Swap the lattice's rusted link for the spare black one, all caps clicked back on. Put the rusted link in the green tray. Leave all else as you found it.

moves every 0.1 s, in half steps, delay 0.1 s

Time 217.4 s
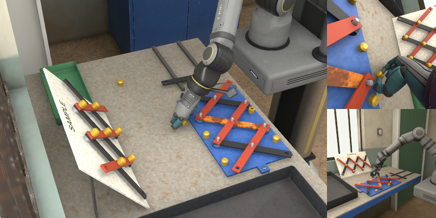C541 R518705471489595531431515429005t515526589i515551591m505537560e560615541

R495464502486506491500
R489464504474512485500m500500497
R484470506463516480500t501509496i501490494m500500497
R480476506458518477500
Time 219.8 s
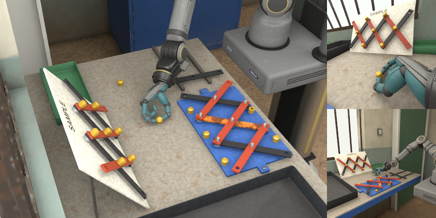C541 R503705470530561427407500462005t515526590i515550592m505538553e537629572

hold
Rt500507497i502492496
Rt500502499i501497499
Rt500499500i500501500
Rt500498500
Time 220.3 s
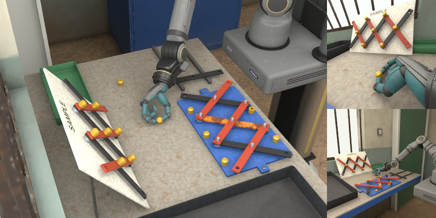C541 R503705470530561427407500462005t515526590i515550592m505538553e537629572

Rt500498500i499502500
Rt500497500i499503500
Rt499494500i499507499m500499503
Ri499507499m500500505
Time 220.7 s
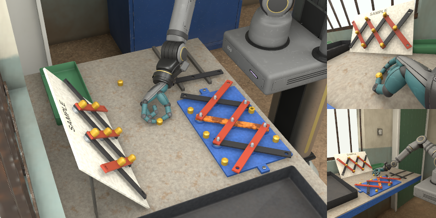C541 R503705470530562427407500462009t515523590i515553592m505538553e537629572

Rm500500506
Rm500500505
R499496502m500500504
R499484502m500499503
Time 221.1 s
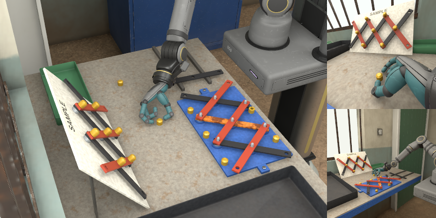C541 R503705470530562427407500462017t514519590i514559591m505537559e537629572

R498472504502500501500m500500502
R498468504512500503500m500500502
R498474504523500509500m500500501
R499482502535498515500
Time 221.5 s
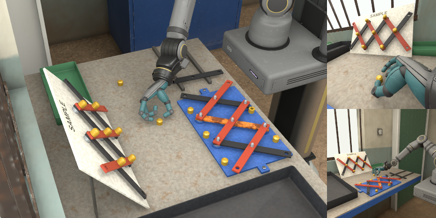C541 R503702471529564429407500462017t514519590i514559591m505537562e540625571

R500488500541498517500
R501490498544500519500
R501490498546500520500
R501488498548500521500
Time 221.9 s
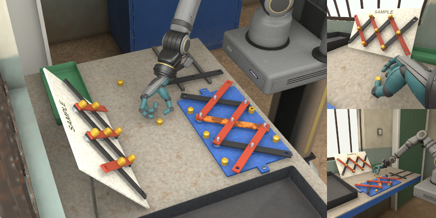C541 R503701471524579444408501461017t514519590i514560591m505537562e549615560

R499488497548500521500
R499488497546500520500
R500490496546500520500
R502492496546500520500
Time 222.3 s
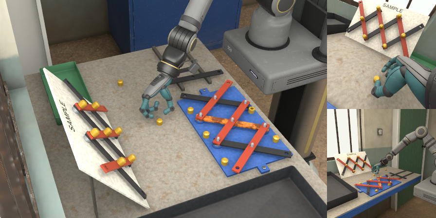C541 R503700472515592465408501461017t514519590i514560591m505537562e560611548

R502494496548500521500
R501494498548500521500
R499494497545500522500
R498496499532500516500
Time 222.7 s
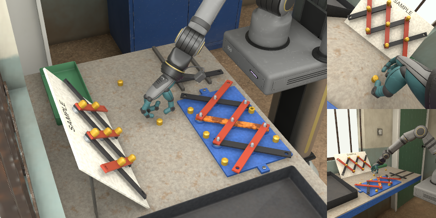C541 R503700472506599489408501461017t514519590i514560591m505537562e567612539

R500498500520500510500
hold
R499498502
hold
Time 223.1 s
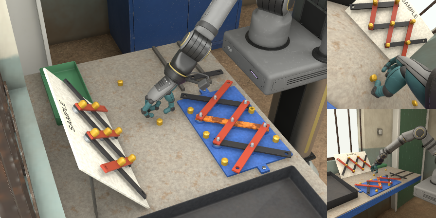C541 R502700472500600500408500462017t514519590i514560591m505537562e569613537

hold
R499480502500498500500
R505462503502496501500t500504499i501496499m500500499
R532452507506488505500t500501500i500499500m499500500
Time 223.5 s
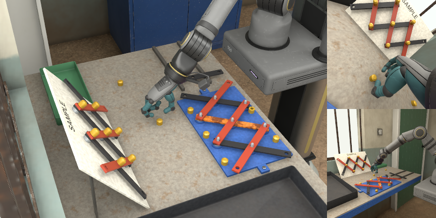C541 R503698472500600500408500461016t514519590i514559591m505537562e569612537

R566456510511480510500t500505499i501495499m500500499
R606470515515470514500t500499501i500501501m500500501
R633484519519464516500
R649494523519460516500t500498501
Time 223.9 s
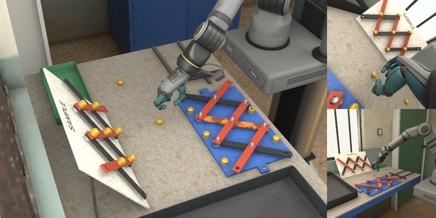C541 R515692474494600507414498449013t514521590i515557592m505537562e577606542

R654498525521460517500
R656500526521460517500
R659500525521460517500
R657500524521460517500
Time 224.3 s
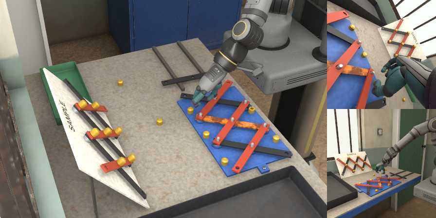C541 R538692477482597514427497432015t514520591i514558592m505537563e588600549

R652502524521462517500
R637506524518466513500
R617510520516472512500
R582520515510480507500
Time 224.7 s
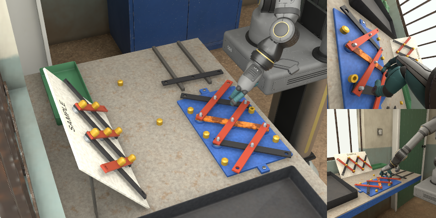C541 R560693481471594519441499419015t514520591i514558592m505537563e593598555

R548528510
R522526506
hold
hold
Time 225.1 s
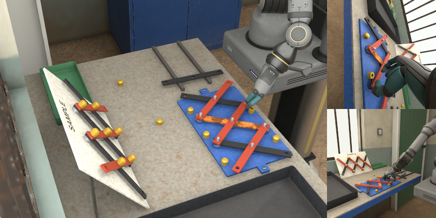C541 R566696482469593520445500417015t514520591i514558592m505537563e594598553

R499502502
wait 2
R497508501
R497518501
R497530501
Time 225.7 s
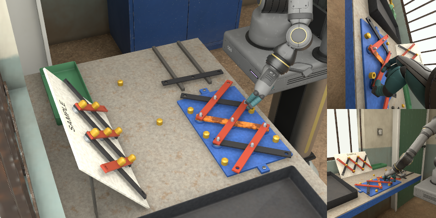C541 R566697482469593520445500417015t514520591i514558592m505537563e594599553

R497536501
R497534501
R497528501
hold
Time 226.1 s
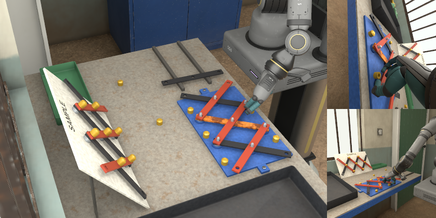C541 R566702482469593520445500417015t514520591i514558592m505537563e594600549

hold
R499502502
hold
hold
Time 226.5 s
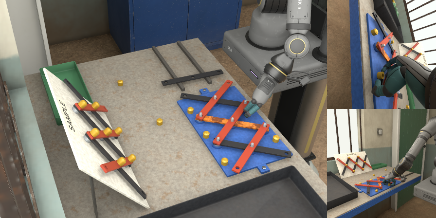C541 R566704482469593520445500417015t514520591i514558592m505537563e594600548

hold
Rt500505500i500495500
hold
Ri500495500
Ri501495500
Rt501502500i501495500
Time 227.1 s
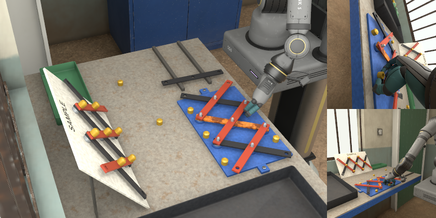C541 R566704482469593520445500417008t514525591i515553592m505537563e594600548

Ri501494500
Rt500500499i500498499m500500499
Rt500504497i501495496m500500497
Rt501509495i502492494
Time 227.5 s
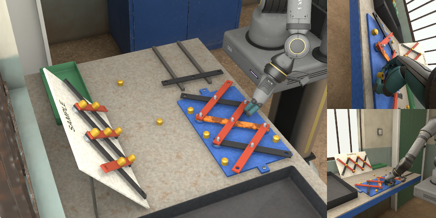C541 R566704482469593520445500417006t515524591i515550592m505537562e594600548

Rm500500497
R498492499503500499500t501510496i501491496m500500497
R500478500
R497456501499502497500m500500497
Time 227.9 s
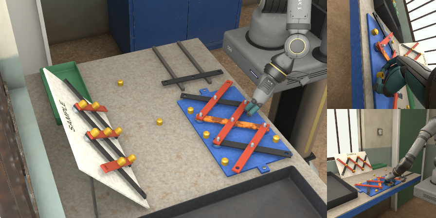C541 R566703482469593521445500417005t515526590i515550591m505537558e594600548

R493434501494504495500
R471428504484508488500
R441440507476512480500m500500498
R413460509468516474500
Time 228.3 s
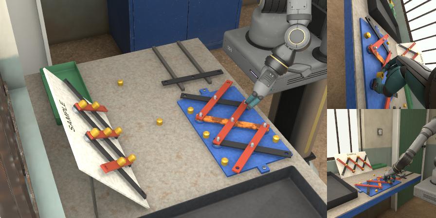C541 R565695482472594518443499418005t515526590i515550592m505537556e593598557

R395478512466518470500
R386490512462520468500m500501498
R383496513462520468500
R392498512465518472500
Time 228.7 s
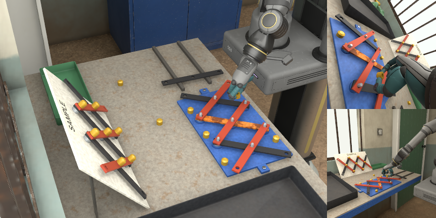C541 R550691483488599502435494424005t515526590i515550592m505537554e590597561

R411498510471514477500
R429498508476512482500
R438498508480510486500e468504498
R444498506482508487500e458504504
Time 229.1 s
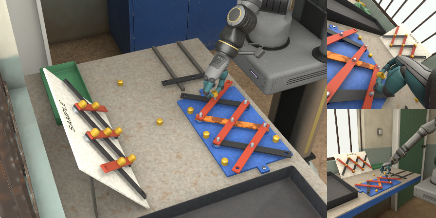C541 R537691484500599487428491431005t515526590i515550592m505538553e587597560

R441498507483510485500e445506513
R437498507479510483500e435508520
R434498508477512482500e432512525
R427498509476512482500e425518531
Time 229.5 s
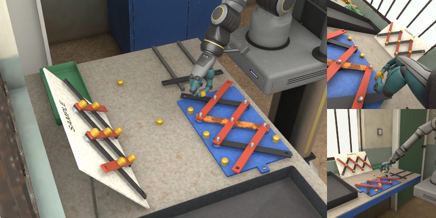C541 R529692484507597478425491435005t515526590i515550592m505538553e578598562

R413498509471514477500e413526538
R399498511466516473500
R387498513462518468500
R382498514462520468500
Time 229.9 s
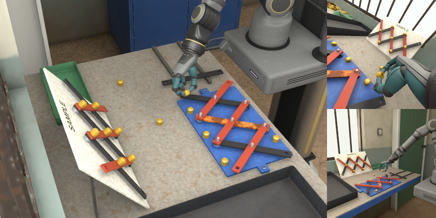C541 R517691484516592463419491442005t515526590i515550592m505538553e564603567

R382500514462520468500
R386508516462520468500
R395524516462520468500
R412544513464520469500
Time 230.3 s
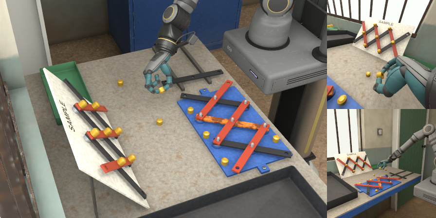C541 R500691486526579444412495452005t514526590i515550592m505538553e552611571

R440564509466518473500e420584533
R468574507473514478500e431580533
R488568503e449566527
R496552503
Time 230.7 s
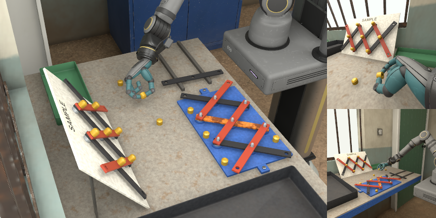C541 R491700487530564429408500460005t514526590i515550592m505538553e541623575

R499530502
hold
hold
R500502500
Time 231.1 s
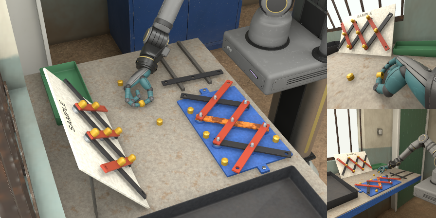C541 R491705487531562428408500461005t514526590i515550592m505538553e539626576

R500500500
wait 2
Rt501508497
Rt501503499i501496498
Rt500499500i500501500
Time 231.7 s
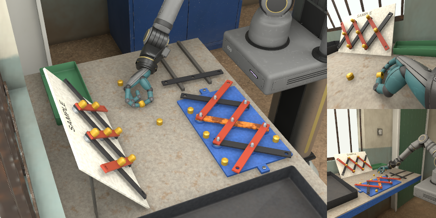C541 R491705487531562428408500461005t515526590i515550592m505538553e539626576

Rt500499500
Rt500498500i500502500
Rt500497500i500502500
Rt499495501i499505500
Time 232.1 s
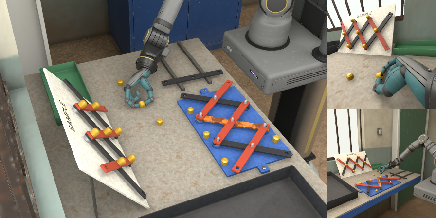C541 R491705487531562428408500461009t515523590i515552592m505538553e539626576

Rt499494500i499508500m500499504
Rt499497500m500498506
Rm500499506
Rm500500505
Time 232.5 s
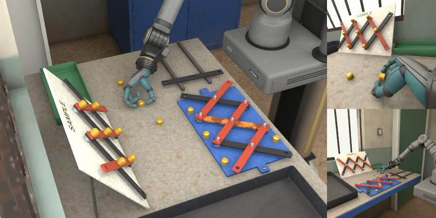C541 R491705487531562428408500461016t514518591i514559592m505536558e539626576

R499488502m500501504
R498474504
R498468504509500504500
R498470504521500508500m500500501
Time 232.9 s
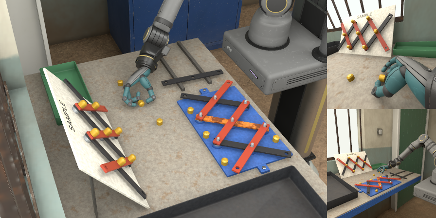C541 R491703487530562428408500461017t513519591i514560592m505537562e540624576

R502480501533500514500
R500486500541500517500
R501490498544500519500
R501492498546500520500
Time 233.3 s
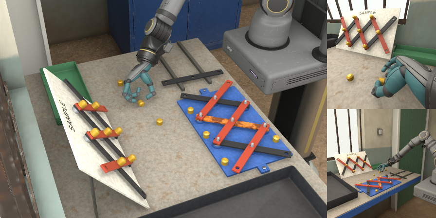C541 R491701488525577441408501461017t513519591i514560592m505537563e546617570

R501492498546502520500
R501492498546502520500
R499490497546502520500
R499490497546500520500
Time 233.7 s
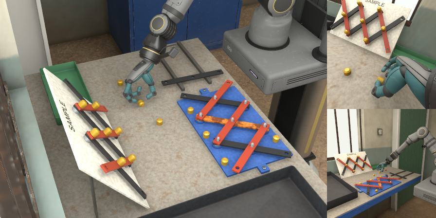C541 R491701488517591461408501462017t513519591i514560592m505537563e555611555

R499490497546500520500
R499490497547500522500
R501494498548500521500e590522390
R501492498545500522500
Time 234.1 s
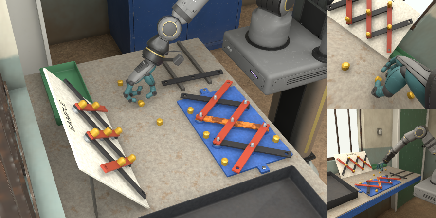C541 R490700488508598484408501462017t513519591i514560592m505537563e568611539

R501492498536500517500
R499492497
hold
hold
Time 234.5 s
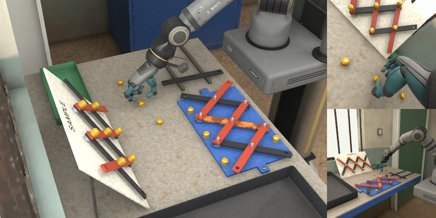C541 R490699488500600499408500462017t513519591i514560592m505537563e576615530

hold
hold
R498504504513498506500
R497508507525496512500
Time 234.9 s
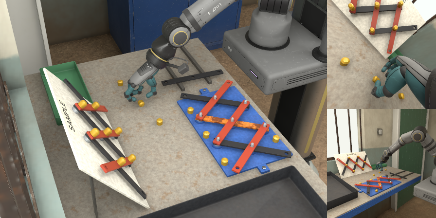C541 R490700489500600501408500462017t513519591i514560592m505537563e576615529

R497512507539494516500
R497514507543494521500
R497516505545494522500
R499516502541492520500
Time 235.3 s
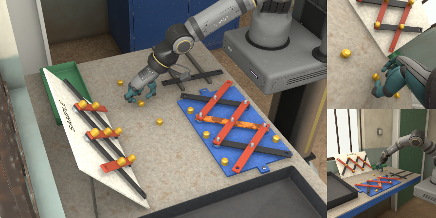C541 R489702490491597521409500459017t513519591i514560592m505537563e585625518

R500520500531494515500e546582451
R500522500
R500520500
R499512502504500502500
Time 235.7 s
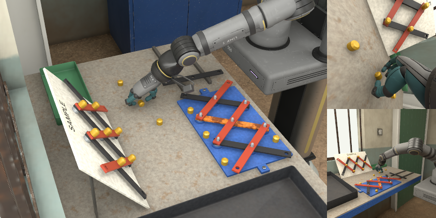C541 R489705490484593533410500457017t513519591i514560592m505537563e590635512

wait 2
R499500502
hold
Rt501503500i500497500
R502500501t501505500i501494500
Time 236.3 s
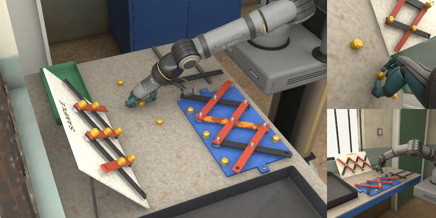C541 R489706491484593534410500457016t514519591i514559592m505537563e590637512

Re505506498
Ri501494500
Rt500502500i500494500e507512495
Rt500502500i500494500
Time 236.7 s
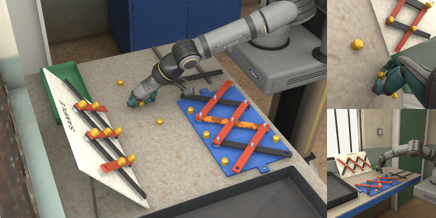C541 R490706490484593534410500457008t514524591i515552592m505537563e591637511

Rt500502500i500494500
Rt500500499i500498498
Rt500504497i501495496m500500498
Rt501508496i502492495m500500497
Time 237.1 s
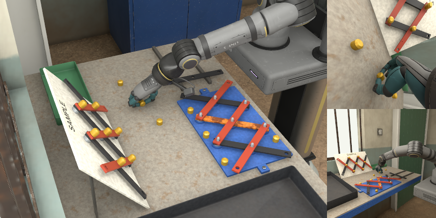C541 R490706490484593534410500457006t514524590i515549591m505537562e591638511

Rt501509496i502492495
Rt501509497i502490496m500500497
R499498502498500499500t501509497i501490495
R499490502495500497500m500500497
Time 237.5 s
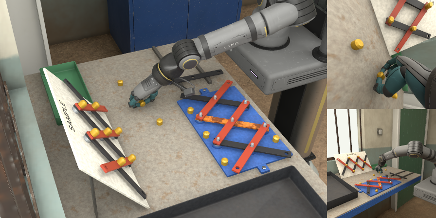C541 R490706490484593534410500457004t514526590i516549592m505537558e591638511

R498482504487500494500e496480509
R496478503475500488500e485464517
R496482505464502483500m500500498e471446528
R496486505456502481500e457426544
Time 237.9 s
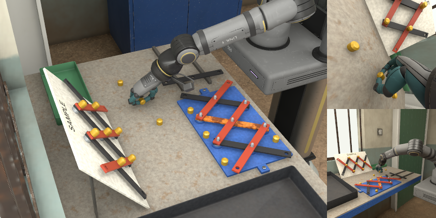C541 R490703490488596525410500457004t514526590i515549592m505537556e589634513

R497488505452502479500e447418555
R497488505450502478500m500500498
R498488504450502478500
R499490502450502476500
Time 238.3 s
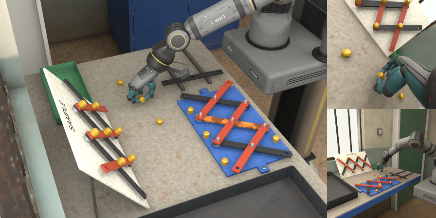C541 R490702490499600500409499458004t514526590i515549592m505537554e581622521

R498494499449502478500
R500496500450502476500e437464561
R498498499450502478500
R500502500450502478500
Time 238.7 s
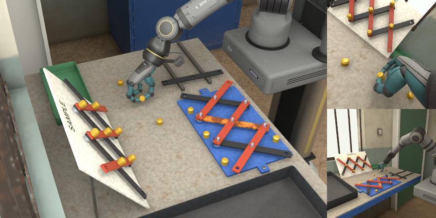C541 R490702489511596474409500459004t514526590i515548592m505537553e572616531

R497506501450502478500
R497508501449504478500
R496510503449504478500
R496510505449504478500
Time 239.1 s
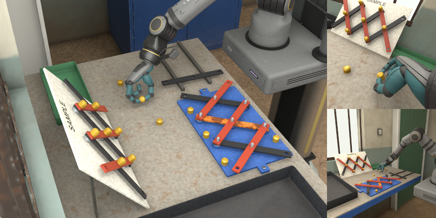C541 R490703488521584451408499461004t514526590i515548592m505537553e565616535

R497512505450502478500
R497514505458502482500
R498516504468500484500
R499514502478500490500
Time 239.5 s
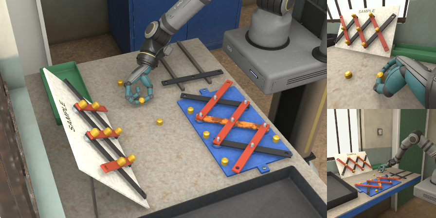C541 R490704488528568432408500462004t514526590i515548592m505537553e557621536

hold
hold
hold
hold
